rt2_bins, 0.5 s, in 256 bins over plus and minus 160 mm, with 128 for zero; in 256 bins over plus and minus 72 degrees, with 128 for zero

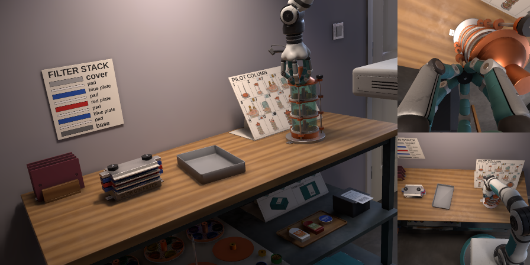R 512 78 253, 7 -12 -99, -57 -82 6, 19, tips 0 -16 144, 16 -8 146, 13 14 147, -9 16 145, -16 -2 144. Base. Camera -537 1117 515, 84 -47 -28, -51 -85 -12

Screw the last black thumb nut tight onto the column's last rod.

0 128 128 128 130 126 111 248 128 128 128 129 130 129 126 130 129 126 128 130 127 125 131 128 128 128
